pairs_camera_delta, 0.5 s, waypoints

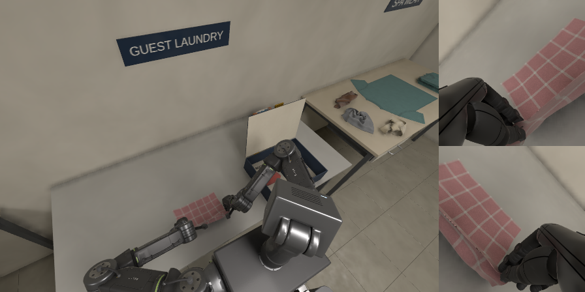R 45 332 1044, 5 74 67, -57 -53 63, 0, tips 12 37 105, 19 42 105, 3 43 107, -11 39 102, -23 40 92. L -157 408 966, 3 75 67, 48 57 -67, 0, tips 12 -31 105, 18 -43 106, 4 -41 106, -10 -38 102, -24 -40 92. Base. Camera 1116, 5 -64 -77

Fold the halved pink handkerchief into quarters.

R: position x=-18 y=-31 z=+12 rotation rx=+0.1 ry=+0.0 rz=+0.0 thumb thumb_x=+2 thumb_y=+13 thumb_z=-5 index index_x=-2 index_y=-7 index_z=-3 middle middle_x=+1 middle_y=-6 middle_z=-3 ring ring_x=+0 ring_y=+0 ring_z=+0 little little_x=+0 little_y=+1 little_z=+0 | L: position x=-19 y=-28 z=+13 rotation rx=+0.1 ry=+0.0 rz=+0.1 thumb thumb_x=+2 thumb_y=-16 thumb_z=-6 index index_x=-1 index_y=+10 index_z=-4 middle middle_x=+0 middle_y=+5 middle_z=-3 ring ring_x=+0 ring_y=+0 ring_z=+0 little little_x=+0 little_y=+0 little_z=+0 | base forward=+0 left=+1 turn_left=+0.0
